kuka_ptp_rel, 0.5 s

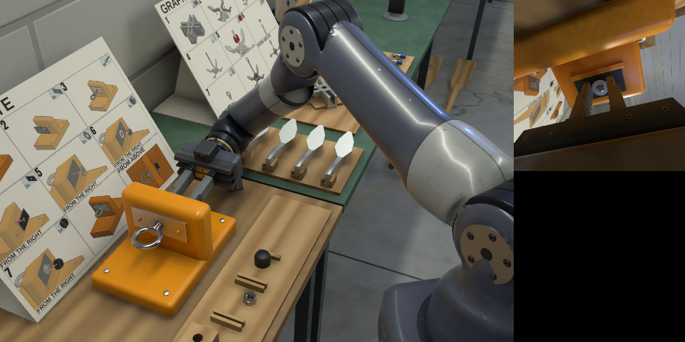R joints 67 80 53 61 107 40, 412 -351 73, 57 81 -13, -82 57 0, 25. Torso joints 516. Base. Camera 410 379 666, -14 -79 -59, -98 17 -1

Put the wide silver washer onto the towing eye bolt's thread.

PTP_REL {A1 -0.28, A2 -0.15, A3 0.04, A4 -0.21, A5 0.10, A6 0.50}
GRIP(19.8)
